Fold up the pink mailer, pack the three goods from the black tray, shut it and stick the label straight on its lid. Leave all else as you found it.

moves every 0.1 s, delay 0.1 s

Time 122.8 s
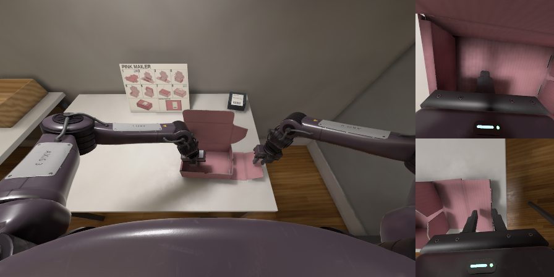C554 R562661331488599501599512494032e615558283 L486671335514598513599487494000e413569307 E500554

R498508499
R505515499
R509518499
R509517499
R504514499
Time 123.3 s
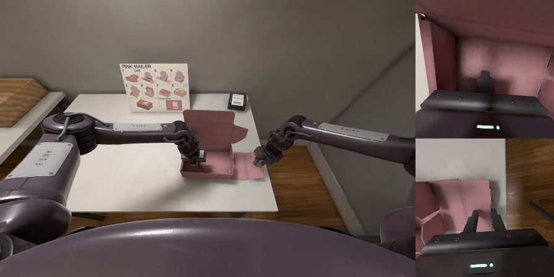C554 R565667331486599501599514495030e616560281 L486671335514598513599487494000e413569306 E500554

R500510499
R495505500e496500506
R492499501
R489490501
R486483501
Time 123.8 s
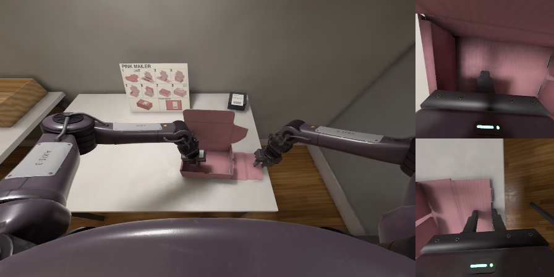C554 R565670330487599500599513494032e615560283 L486670335514598513599487494000e413569306 E500554

R483480501
R480481501
R477484501500499502507
R474489502
R475494502500500502500
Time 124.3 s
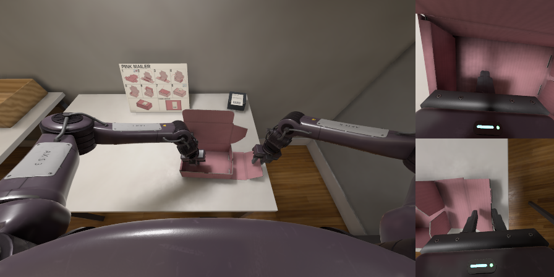C554 R559660331487599501599513494031e613558285 L486670336514598513599487494000e413569307 E500554

R476497501
R479502501
R481506501500500500490
R491506500500500498500
R501503500500500496500
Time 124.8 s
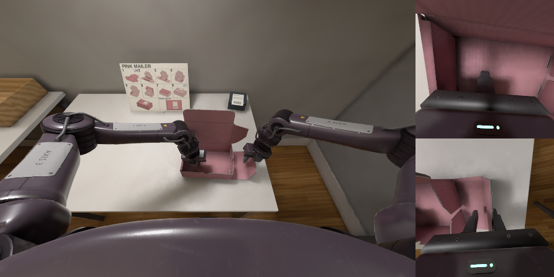C554 R549660331486599500599514494030e609560289 L487670335514598513599487494000e413569306 E500554

R506502500500500495500e495496506
R506502500500500496478
R504501500500500497500
hold
hold
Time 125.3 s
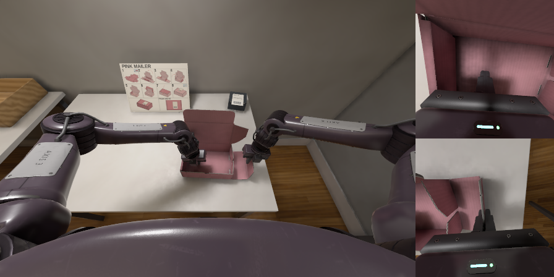C554 R551661331492600501600508494002e608559291 L487670335514598513599487494000e413569306 E500554

R499496500500500498500
R498491500499500496500
R497488500499500495500
R496487500499500495500
R494485500499500494500
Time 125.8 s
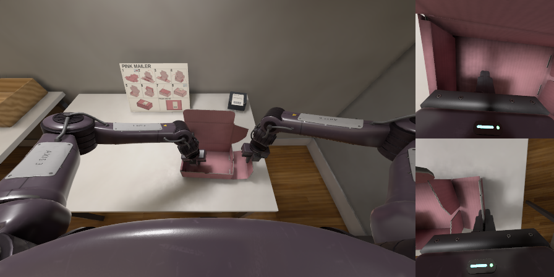C554 R550658331496600500600504494002e607557293 L487670335514598513599487494000e414569306 E500554

R492484500499499493500
R489483501499499493500
R486482501499500493500e476486519
R483481501499500492500e469477523
R480482501499500491500e462474523 L499512499500500499500
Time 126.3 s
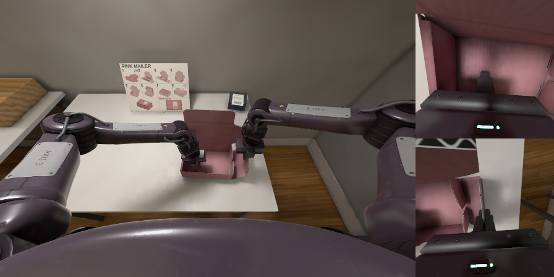C554 R543649332509600500599491494002e595551302 L487670335514598513599487494000e414569306 E500554

R477484501499500491500e455472522
R477487501499499491540e452475519
R484491501499499494540e467482511
R495495500500500499540e487490503
R510499499500500505540e517494493
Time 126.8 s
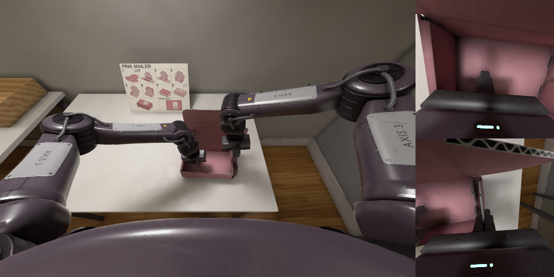C554 R533644332521598498598479494002e578541310 L487670335515598513599486494000e414569306 E500554

R520503499500499510530
R525503499501500515500
R525500499501500518500
R522492498501500518500
R518484499501500516500
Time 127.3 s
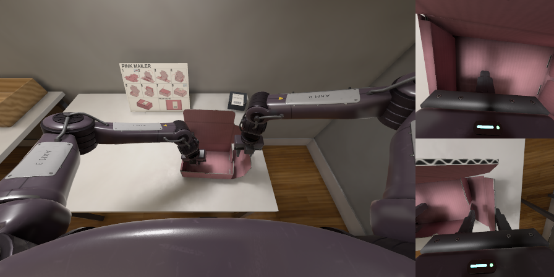C554 R543644332501600500600499494045e599540299 L487670335514598513599487494000e413569306 E500554

R516477501503500512500
R517475503506501510500
R522482505510503510500e533502454
R528491506514504511500
R530504508516505511500
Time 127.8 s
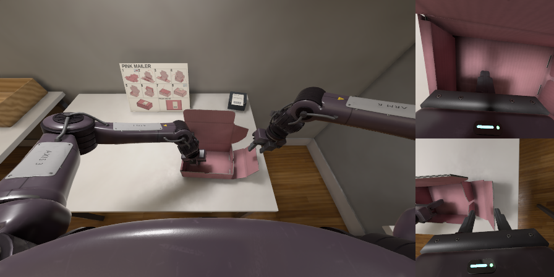C554 R553633332477597510597524494045e619541277 L487671335514598513599487494000e414569306 E500554

R528517509517505511500
R521527509515505510500
R514534509512505508500
R505538510510505505500
R498537510509505504500
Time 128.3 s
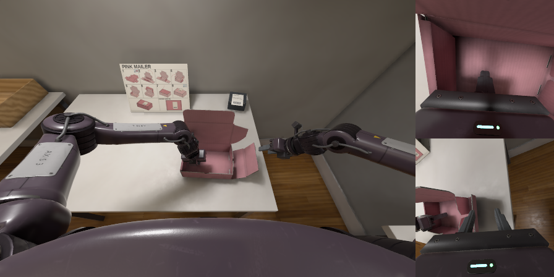C554 R567645338461583541590544495045e628551255 L486671336514598513599487494000e413569307 E500554

R496523506
R498508501502501501500
R498501500
hold
R496501501e500503500
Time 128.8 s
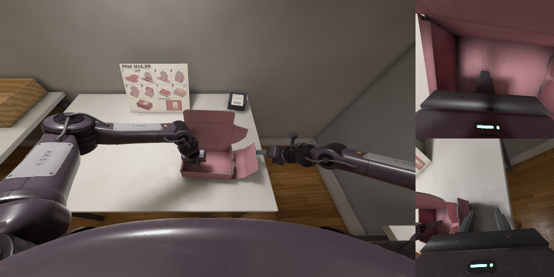C554 R566653340460578548588547495045e628553257 L486671335514598513599487494000e413569307 E500554

R487507501e498507507
R478513501e494511517
R473510502e493509520
R471503502e493504520
R470496502e494502517
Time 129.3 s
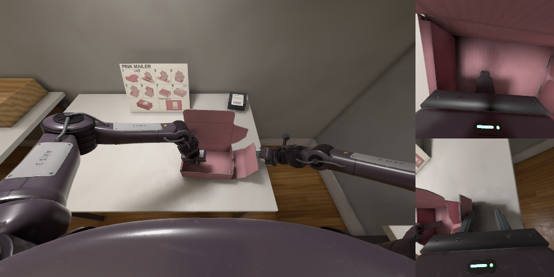C554 R558657340460579548588547495045e626557262 L486671335514598513599487494000e413569307 E500554

R469491501
R468490501
R468490502
R468492502
R467492502
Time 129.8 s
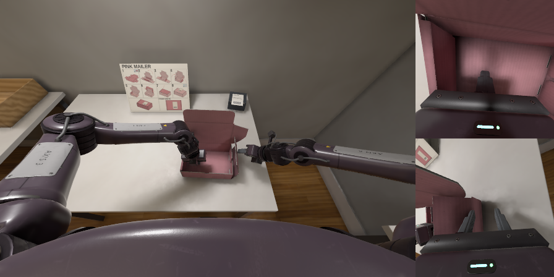C554 R540653341460579548588547495044e621558273 L486671335514598513599487494000e413569307 E500554

R470495501500500499500
R469497501500499499510e483502525
R473506500499499497500
R480512501499499494505
R490517501500500491500
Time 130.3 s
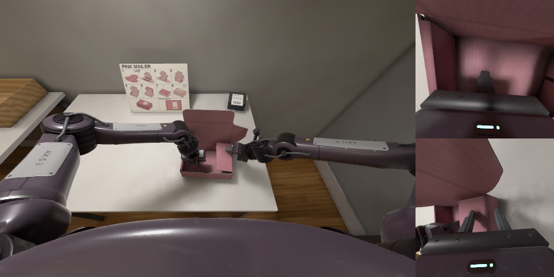C554 R526652342464580547590544495053e613560285 L487671336514598513599487494000e413569307 E500554

R498519501500500488487
R501521500498500485500
R500521499498499483490
R504519499498500482478e470505525
R504517499498500483500e469506523
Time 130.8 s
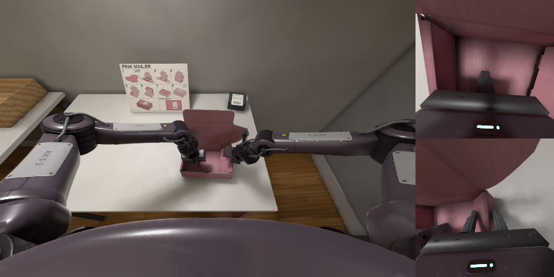C554 R526659342484587547598521495033e604562295 L486671336514598513599487494000e413569307 E500554

R502516499499499488500e475506516
R503516499499500492490e484508509
R503511499499500496480
R500507499
R498505499
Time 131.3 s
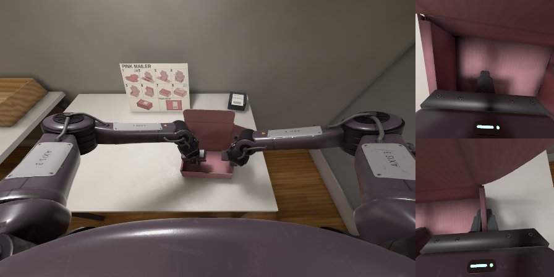C554 R529665342503589546600500495009e593565302 L487670336514598513599487494000e413569307 E500554

hold
hold
hold
hold
hold
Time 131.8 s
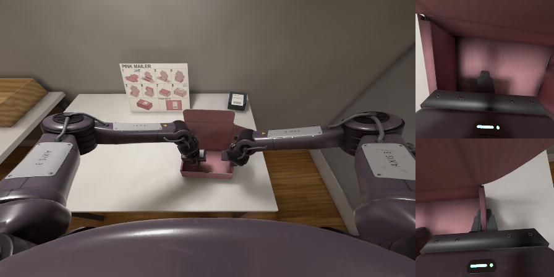C554 R529665342503589546600500495008e593565302 L487670336514598513599487494000e413569307 E500554

hold
R498509499499500501509
R498513499
R498517500
R498521500e498514497
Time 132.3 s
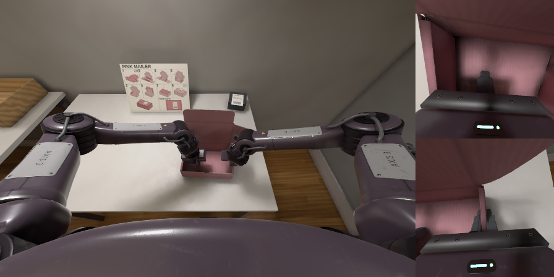C554 R529666342502589546600500494010e593566303 L487670336514598514599487494000e413569307 E500554

R499518501500500500509e498515496
R499519502e500513496
R499518502
R499518502
hold
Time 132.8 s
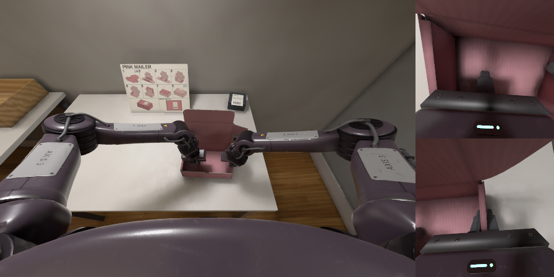C554 R529669343503590544600500494011e593569302 L487671337514598514599487494000e414569308 E500554

hold
hold
hold
hold
hold
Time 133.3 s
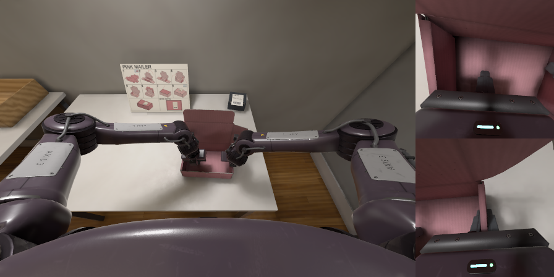C554 R529669343503590543600500494011e593569302 L487671337514598514599487494000e414569308 E500554

hold
hold
hold
hold
hold
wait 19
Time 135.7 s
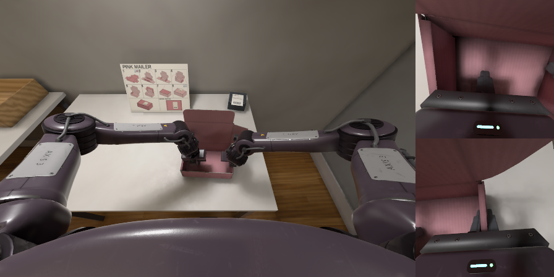C554 R529669342503590543600500494011e593569302 L487671337514598514599487494000e414569308 E500554

hold
hold
hold
hold
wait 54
R499512503502500500519 L499494499
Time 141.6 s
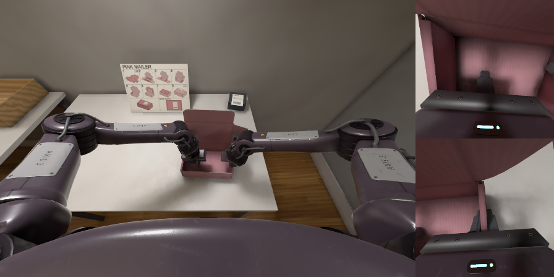C554 R529669342503590543600500494011e593569302 L487671337514598514599487494000e414569308 E500554

R499507503 L499475499
R499501503 L500459501500501499500
R501494500504500500500 L500454499e491476501
R501481494 L500454497e495474502
R501469489 L498457495
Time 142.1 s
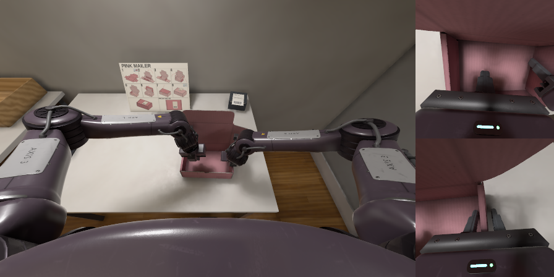C554 R529667340502590543600500495030e594568299 L487656334515598513599486493000e410562305 E500554

R500464488e506485500 L483471483
R499465488e503484502 L465487469
R498466488 L455497462
R500467487499497499520 L452501459
R511472483492482496500 L452502458
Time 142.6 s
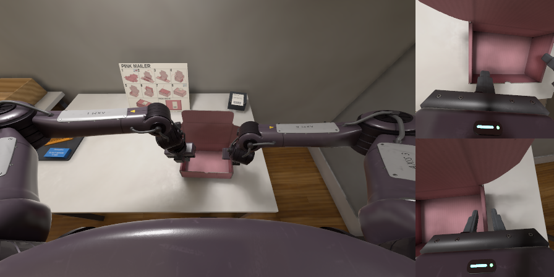C554 R529649335502589545600500495030e597561299 L474642323515598513599486493000e395554297 E500554

R522478477485465492500 L453502458
R528479474482457491500 L453501459500501501500
R530480473481456490500e519474482 L451502462500502501540
R531481478482456490500e511467488 L447503468499503501540
R533481485485457491500e505461490 L443503474499505501540
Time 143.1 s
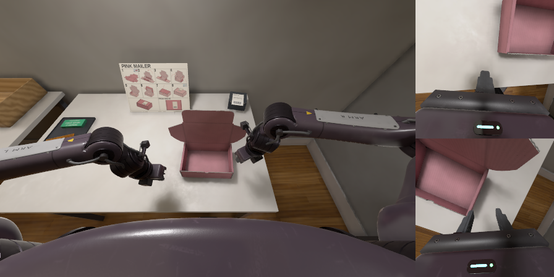C554 R541634322495599516580494560050e612545287 L444643300515598513599487491000e369552256 E500554

R538484495489457493500e506464487 L440503480499507502540
R544487505493458495500e508478484 L440504483499508503540
R548489516496459497500e512490482 L440503486499508503540
R551491522499459499500e511497482 L439503486499509503540
R551492524500459500500e509497484 L439503486499509503540
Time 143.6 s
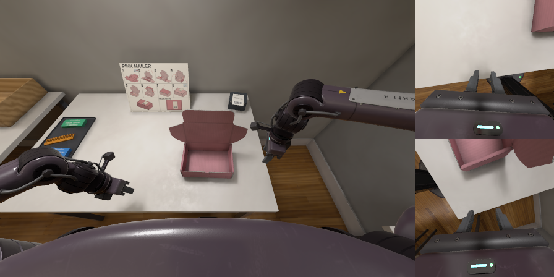C554 R564626325500600500512500599050e618535278 L412645291513599510597490478040e369549222 E500554

R551492524500458500500 L438504485499509503538
R550492524500458499500 L437504486499509503500e506499482
R546492522501462499500 L439503486499509503500
R529495514501476499500 L439503486499509502500
R510498504 L438503485499509503500
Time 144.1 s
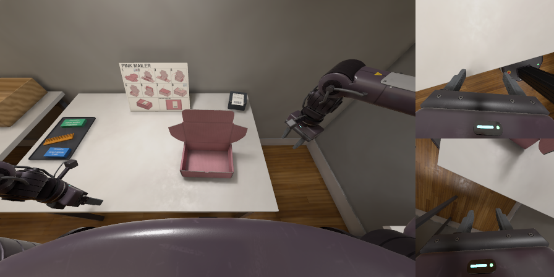C554 R588622337500600500447500585050e620533273 L381646284510599506593493464086e372547212 E500554

R500500500500498500500 L438503486499509503500e498499504
R499500499 L439503486499508503500
L439503486500508503500
L439503486500509503500
L439503486499509503500
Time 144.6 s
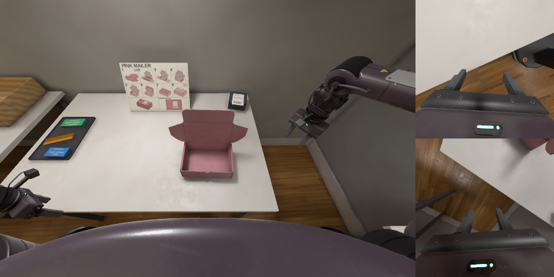C554 R591621338500600500440500580050e620533273 L347648277507600503586496449086e372545215 E500554

L438503486499509503500
L438502486499509503500
L440502486499508503500
L449502488499507503500
L457502489499506503500
